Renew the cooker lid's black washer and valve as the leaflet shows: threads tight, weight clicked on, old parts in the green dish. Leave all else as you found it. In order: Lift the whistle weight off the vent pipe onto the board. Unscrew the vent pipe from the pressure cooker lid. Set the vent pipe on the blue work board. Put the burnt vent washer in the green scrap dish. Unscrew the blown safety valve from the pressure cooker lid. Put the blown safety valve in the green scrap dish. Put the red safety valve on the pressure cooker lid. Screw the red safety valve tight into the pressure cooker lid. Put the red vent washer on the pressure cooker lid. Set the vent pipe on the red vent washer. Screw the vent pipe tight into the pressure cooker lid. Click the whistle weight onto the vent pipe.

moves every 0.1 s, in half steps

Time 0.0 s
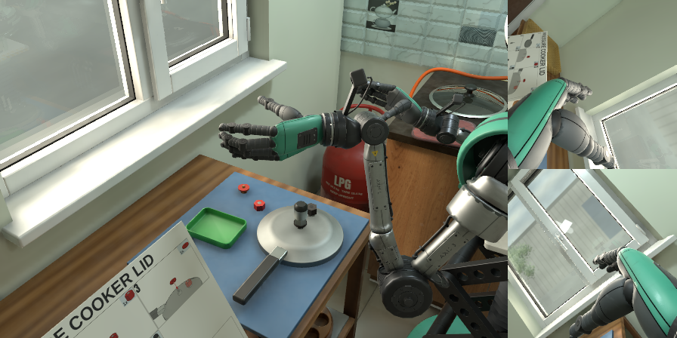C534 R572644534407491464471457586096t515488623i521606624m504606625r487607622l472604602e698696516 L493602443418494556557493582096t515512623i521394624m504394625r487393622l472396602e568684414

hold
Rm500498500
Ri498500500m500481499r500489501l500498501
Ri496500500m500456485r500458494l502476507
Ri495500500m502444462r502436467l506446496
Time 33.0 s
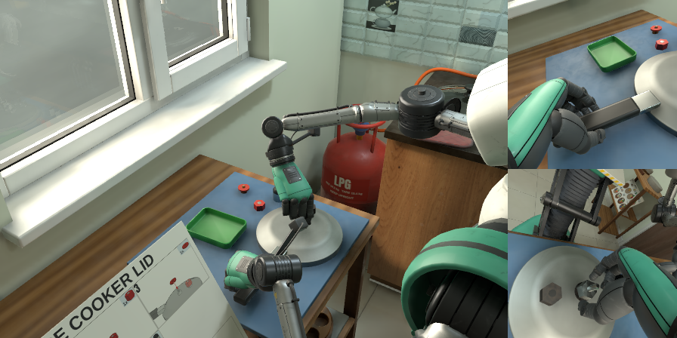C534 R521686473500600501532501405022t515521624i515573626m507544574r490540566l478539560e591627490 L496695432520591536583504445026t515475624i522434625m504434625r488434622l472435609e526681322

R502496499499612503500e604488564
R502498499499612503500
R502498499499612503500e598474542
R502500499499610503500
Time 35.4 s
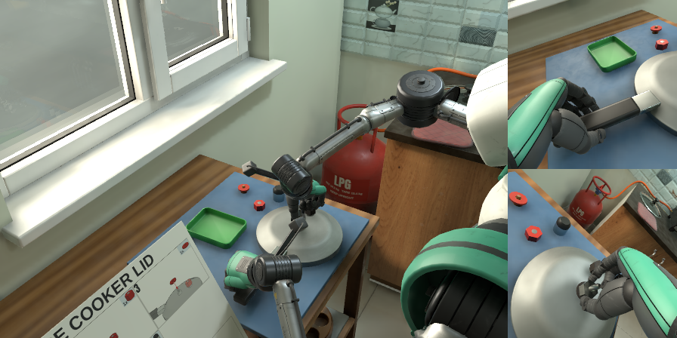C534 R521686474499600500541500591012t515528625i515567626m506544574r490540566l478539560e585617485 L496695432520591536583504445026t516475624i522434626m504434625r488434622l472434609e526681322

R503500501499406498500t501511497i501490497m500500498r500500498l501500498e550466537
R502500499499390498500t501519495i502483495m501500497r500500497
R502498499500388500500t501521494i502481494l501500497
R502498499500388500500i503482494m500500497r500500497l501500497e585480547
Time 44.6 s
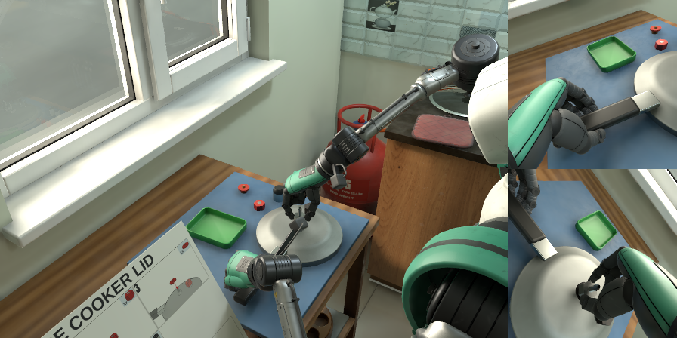C534 R521685474501600501401501513010t516530624i515565625m507544564r490541557l479540552e618604501 L496695432520591536583504444026t516475624i520434625m504434625r488434622l472435609e526681322

R503502501498430501500
R501502502498434501500t500517495r500501499l500501499e517542514
R500500500498430501500e512578518
R501500502498426501500e504598516
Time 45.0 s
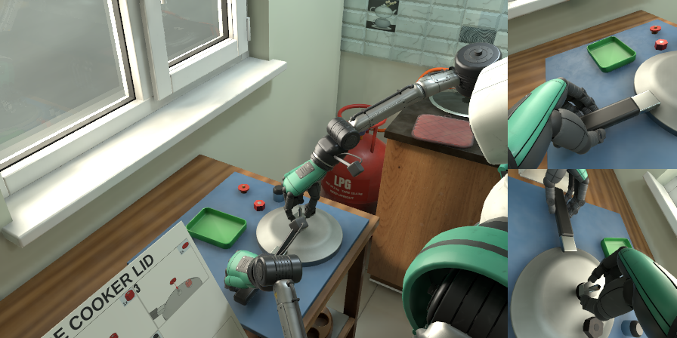C534 R522685474500600501406500465010t515529624i516565625m507545563r490542556l478542551e621612503 L496695432520591536583504444026t516475624i520434625m504434625r488434622l472435609e526681322

R498500501498420501500e485598506
R498500501497408499500e462582493
R499500503497394499500
R498500501497386499500
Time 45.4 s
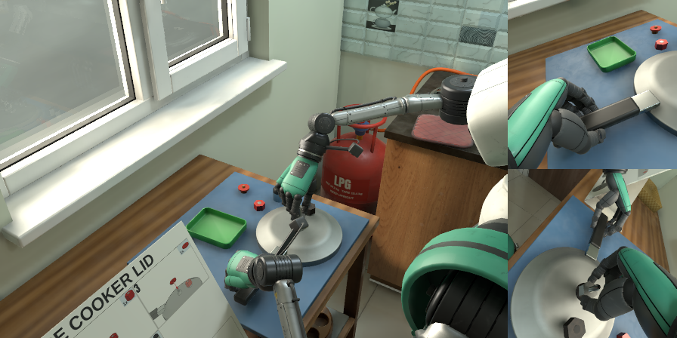C534 R522685474500600501447500415010t515529624i516565625m507545563r490543556l478542551e614629502 L496695432520591536583504444026t516475624i520434625m504434625r488434622l472435609e526681322

R498500501500384500500e396514456
R500500500500384500500
R500500500499384498500e394488435
R497500499501384497500t502518494
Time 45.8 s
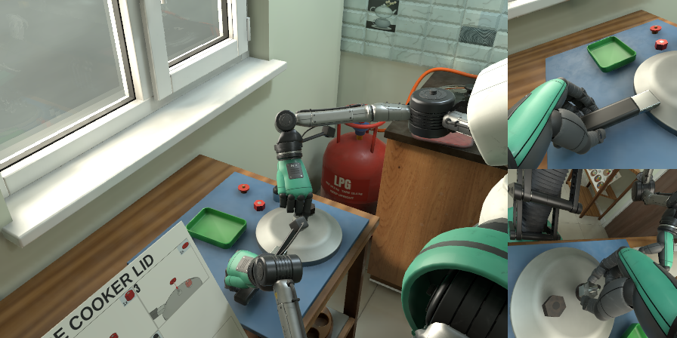C534 R522685474499600500526500403010t514529624i516564625m507545563r490543556l478542551e593630492 L496695432520591536583504445026t516475624i520434625m504434625r488434622l472435609e526681322

R497498499502384499500 Lt501468488i500517495m500507498r500504499
R499498498502384499500e428486430
R499500498501384497500e443472438
R499500498501384497500e463462454
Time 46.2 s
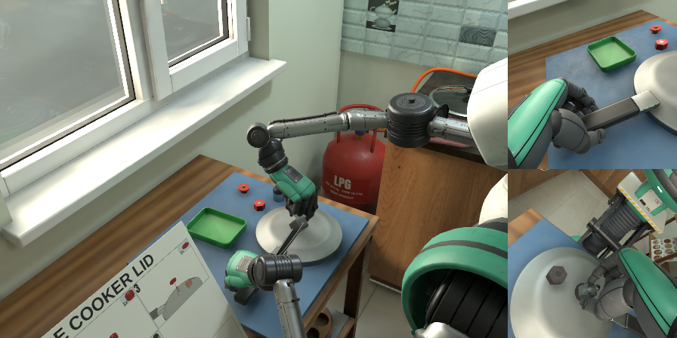C534 R522685474499600500589501454011t516529624i516564625m507545563r490543556l478542551e579627478 L496695432520591536583504445026t515475624i520434626m504434625r488434622l472435609e526681322

R502500499502388499500t501515496i502486496
R502500499502424499500t500506499i501495499
Rt499500500i500501500
Rt500499500i500502500
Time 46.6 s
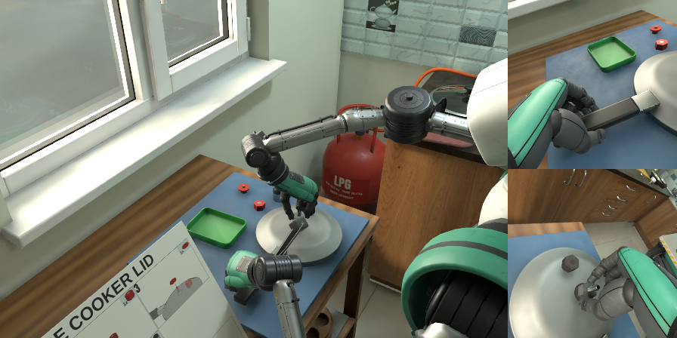C534 R522685474499600500600501505012t516527625i516565625m507545563r490543556l478542551e577622476 L496695432520591536583504445026t515475624i520434626m504434625r488434622l472435609e526681322

Rt500499500i500502500
Rt500498500i500502500
Rt499495499i500505500m500500501r500500501l500500501
Rt499494499i499505500m500499505r500500503l500498503
R500498500t499496500i499504500m500499506r500499503l501497504
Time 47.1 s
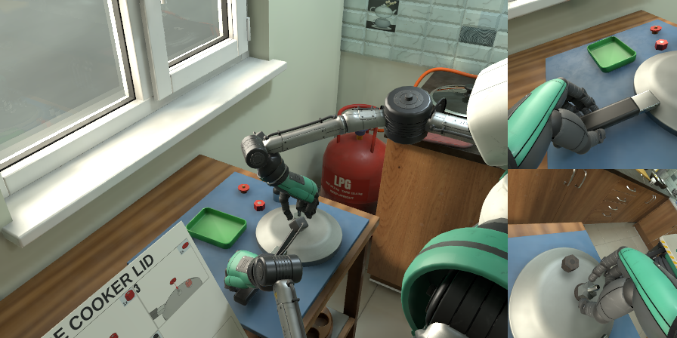C534 R522685474500600500600500505020t516522624i516570625m507545564r490542557l478541552e577623476 L496695432520591536583504445026t515475624i520434626m504434625r488434622l472435609e526681322

Ri499502500m500500506r500498507l500499504
Rm500500506l500500503
Ri500501500m500500505r500500504l500500502
Rm500499504r500500502l501500502
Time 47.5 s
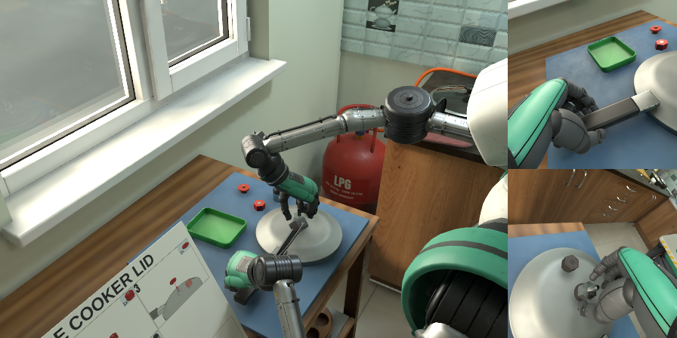C534 R522685474500600500600500505022t515520624i515572625m507544572r490541564l478540556e577622476 L496695432520591536583504444026t515475624i520434626m504434625r488434622l472435609e526681322

Rm500500502r500500502
Rl500500502
Rl500500502
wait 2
R499500498l501499501
hold
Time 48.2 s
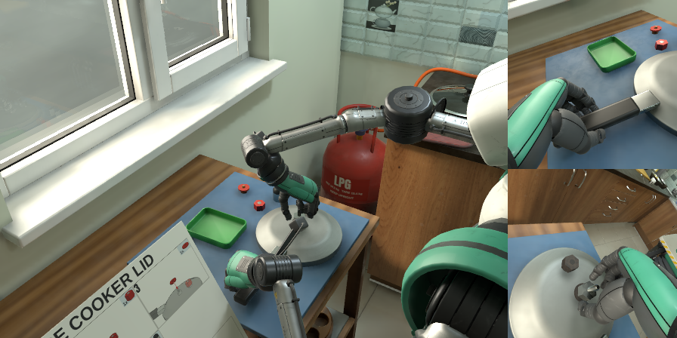C534 R522685474500600500600500505023t515520624i515573625m507544574r490541566l479539559e577622476 L496695432520591536583504444026t515475624i520434626m504434625r488434622l472435609e526681322

hold
hold
R498500501500542500500e498506496
R498500501500586500500
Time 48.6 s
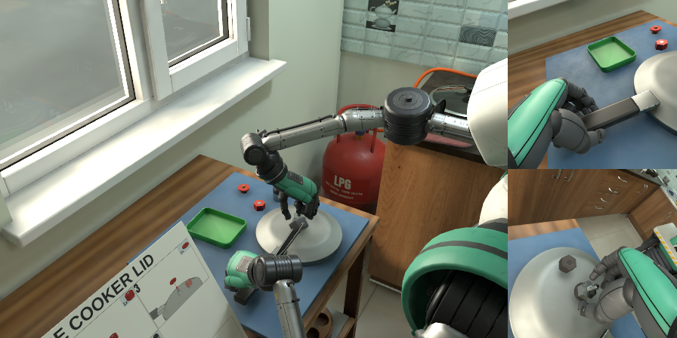C534 R521685474500600501599501486023t515520624i515573625m507544574r490541566l479539560e576623475 L496695432520591536583504444026t515475624i520434626m504434625r488434622l472435609e526681322

R499500503500606500500
R501500502500608500500e530514538
R500500500498610501500 Lt500468488i500517494
R500498500499610503500e567500568
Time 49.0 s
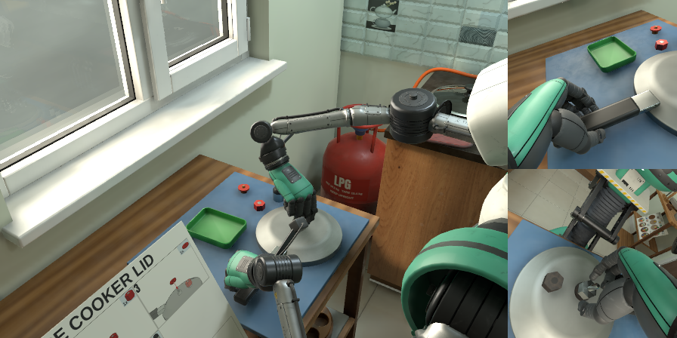C534 R521686474500600501561501420023t515520624i515573625m507544574r490541566l479539560e582626482 L496695432520591536583504445026t515475624i521434626m504434625r488434622l472435609e526681322

R503498501498610501500
R502498499498610501500e593494570
R502500499498610501500
R502498499499608503500e601484556
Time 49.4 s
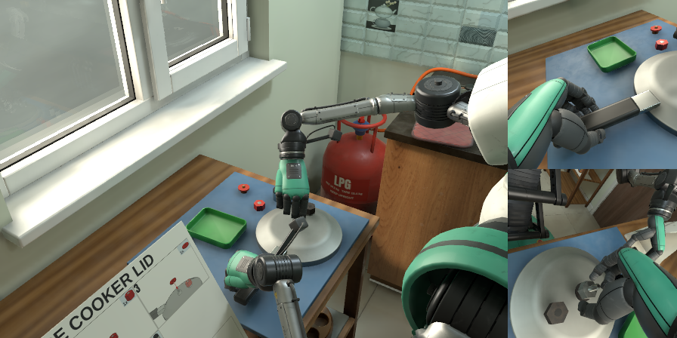C534 R521686474501600501487501401023t515520624i515573625m507544574r490541566l479539560e599625496 L496695432520591536583504445026t515475624i521434625m504434625r488434622l472435609e526681322

R502498499499608503500
R501498497499608503500e588466532
R501498497499602503500
R501498497499592503500e547436506
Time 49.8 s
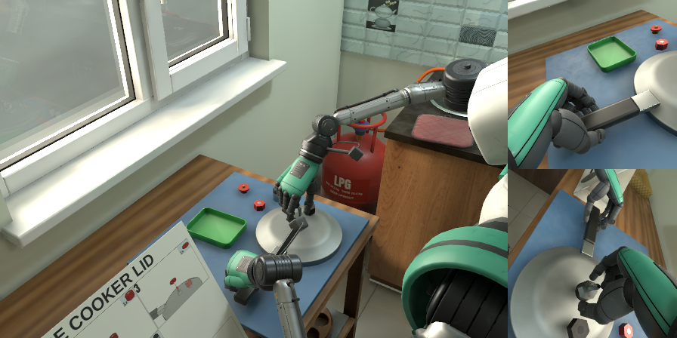C534 R521686474501600500423501436023t515520624i515573625m507544574r490541566l479539560e616619503 L496695432520591536583504445026t515475624i521434625m504434625r488434622l472435609e526681322

R502500499501582502500
R502498499501570502500
R502498499501562502500
R502500499500560500500e490448482
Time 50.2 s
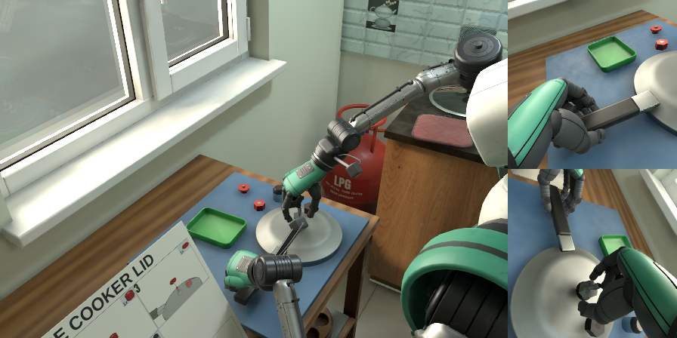C534 R521685474500600501402500480023t515520624i515573625m507544574r490541566l479539560e619604501 L496695432520591536583504445026t515475624i521434625m504434625r488434622l472435609e526682322

R501500497500564500500e492484493
R499500498500570500500e499530510
R497498499501576502500e490542510 Le500500500
R498498501501588502500
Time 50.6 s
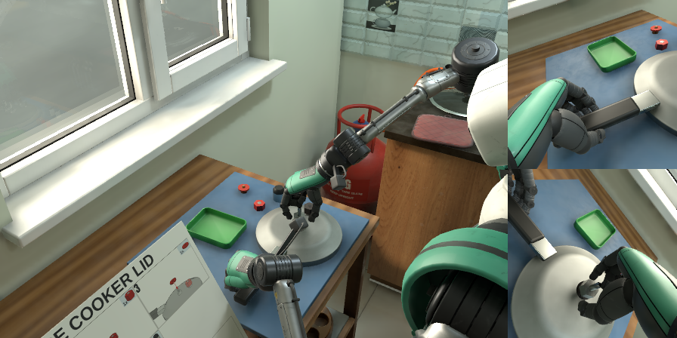C534 R522686474500600500405500531023t515520624i515573625m507544574r490541566l479539560e617606501 L496695432520591536583504445026t515475624i521434625m504434625r488434622l472435609e526681322

R498496501501602502500t500503500i500499500
R497500499502608499500t500508500i500493500e420498471
R497500499502606499500t500509500i500491500
R499498498502572499500t500505499i500495499l500500499
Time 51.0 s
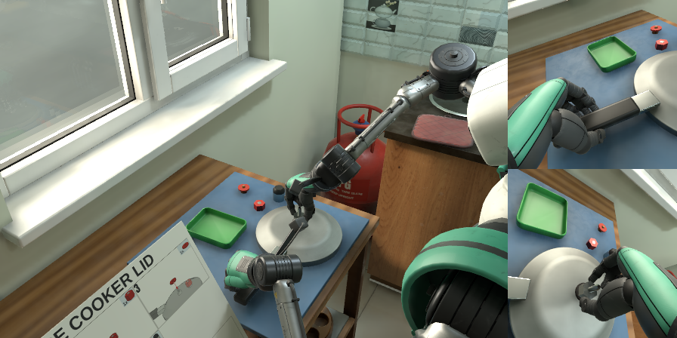C534 R521685474499600500450500586013t515527625i515566625m507544574r490540566l479539560e604607496 L496695432520591536583504445026t515475624i521434625m504434625r488434622l472435609e526681322

R502500499501526497500t501511497i501490497m500500497r500500497l500500498
R503500501501466497500t502517495i503484495l500500497e525496512
R503500501499418498500t501518495i502483495m500500497r500500497l501500497
R503500501499394498500t501518495m500500497r500500497e579496532
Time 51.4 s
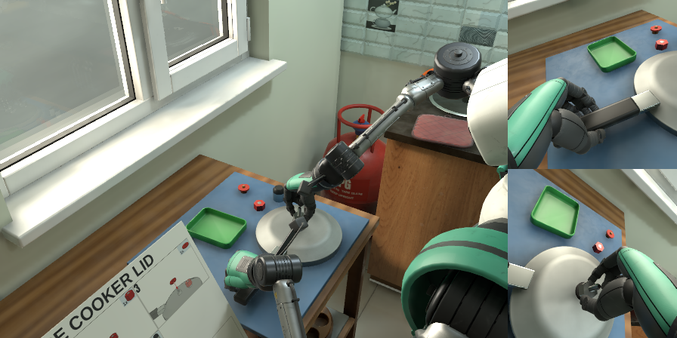C534 R521685474500600500425500566010t516529624i515565625m507544571r490540563l479539556e607608498 L496695432520591536583504445026t515475624i521434625m504434625r488434622l472435609e526681322

R502500499500390500500i502483495m500500497r500500497l501501497
R502500499498402501500m500500497e561496519
R503502501497414499500m500500497r500500497l500500498e537490509
R502502499497422499500i503482494m500500497l500500498
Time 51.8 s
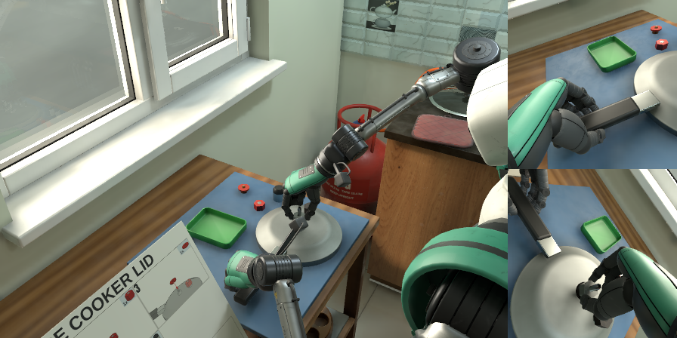C534 R521685474501600501400501504010t516530624i515565625m507544567r490540559l479539554e618606501 L496695432520591536583504445026t515475624i521434625m504434625r488434622l472435609e526681322

R500500500498428501500
R500500500498432501500m500500497r500501498l500501498e511544512
R500500500498432501500e509576516
R497500499498426501500e502596512
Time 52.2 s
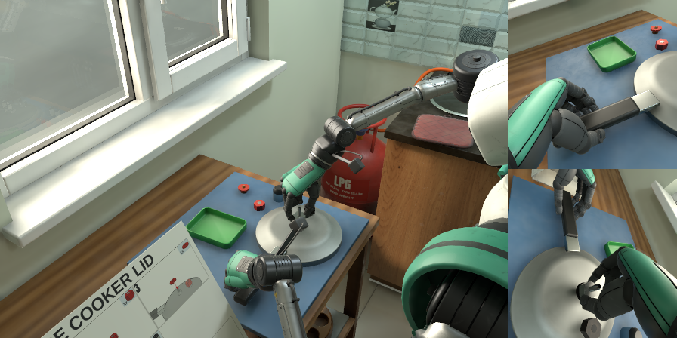C534 R521685474500600501410500456010t516530624i515565625m507544564r491541557l479540552e621614504 L496695432520591536583504445026t515475624i521434625m504434625r488434622l472435609e526681322

R497498499498416501500m500501499r499501499l500501499e480592502
R497498499498406501500
R499500498500398500500
R499498498500392500500t500518494r500502499l500501500
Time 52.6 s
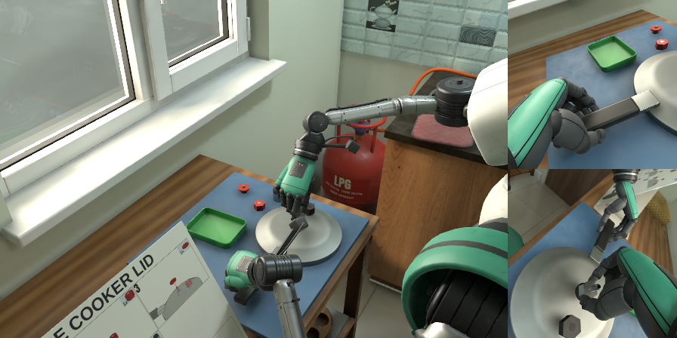C534 R522685474499600501457500410010t516529624i515565625m507545563r490542556l478541551e613629502 L496695432520591536583504445026t515475624i521434625m504434625r488434622l472435609e526681322

R497498499499388498500e398510455
R497500499499386498500
R497498499502386499500e394488435
R499498498502388499500
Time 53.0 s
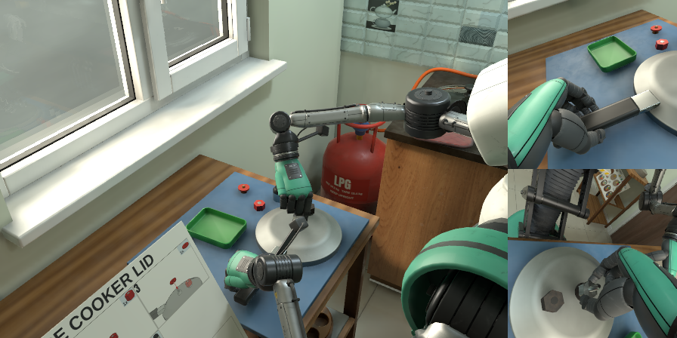C534 R521685474499600500536500407010t516529624i515565625m507545563r490543556l478542551e593630492 L496695432520591536583504445026t515475624i521434625m504434625r488434622l472435609e526681322

R499498498502388499500e414486426
R499498498503388496500
R499498498504388498500e443478438
R500496500504400498500e463468457
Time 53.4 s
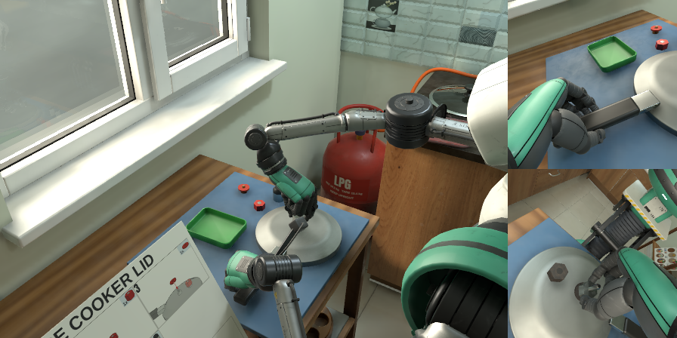C534 R521685474499600499591500460010t516529624i515565625m507545563r490543556l478542551e579627478 L496695432520591536583504445026t515475624i521434625m504434625r488434622l472435609e526681322

R500490500504440498500
R500488500504478498500
hold
hold
